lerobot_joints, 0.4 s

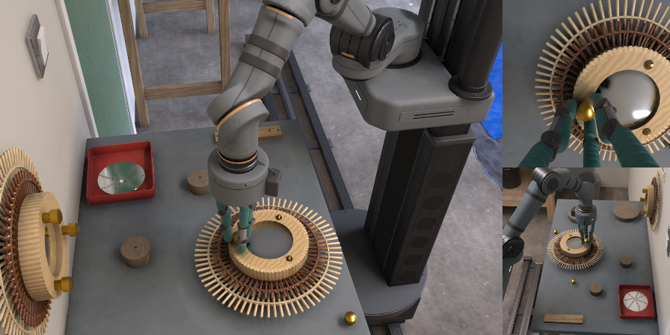R joints -43 -1 40 95 -14 53 -97, 465 385 100, 0 0 -100, -80 -60 0, 27. Torso joints 779. Camera 544 1011 886, -12 -71 -69, -99 16 0
{"j1.pos": -43.3, "j2.pos": -0.5, "j3.pos": 40.0, "j4.pos": 94.6, "j5.pos": -14.4, "j6.pos": 52.9, "j7.pos": -96.6, "grip.pos": 21, "t1.pos": 779.3}

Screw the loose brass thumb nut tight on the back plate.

{"j1.pos": -38.8, "j2.pos": -6.5, "j3.pos": 40.3, "j4.pos": 94.2, "j5.pos": -14.0, "j6.pos": 53.0, "j7.pos": -147.2, "grip.pos": 11, "t1.pos": 780.0}
